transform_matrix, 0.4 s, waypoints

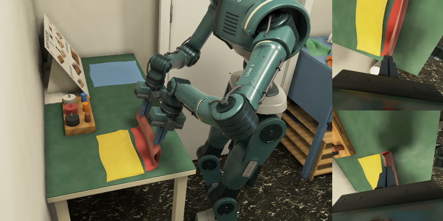R 404 18 869, 30 5 -95, -94 -18 -30, 2. L 368 192 871, 30 5 -95, -93 -18 -31, 2. Base. Camera 475 1065 1583, -12 -82 -55, -99 12 4
right matrix: 0.185 -0.936 0.299 0.404 -0.983 -0.178 0.053 0.018 0.004 -0.303 -0.953 0.869; gripper: 0.002
left matrix: 0.186 -0.934 0.305 0.368 -0.982 -0.181 0.046 0.192 0.012 -0.308 -0.951 0.871; gripper: 0.002
base: 0.000 0.000 0.000

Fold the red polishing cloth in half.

right matrix: 0.185 -0.936 0.299 0.380 -0.983 -0.178 0.053 0.014 0.004 -0.304 -0.953 0.848; gripper: 0.000
left matrix: 0.186 -0.934 0.304 0.344 -0.982 -0.180 0.048 0.187 0.010 -0.308 -0.951 0.849; gripper: 0.000
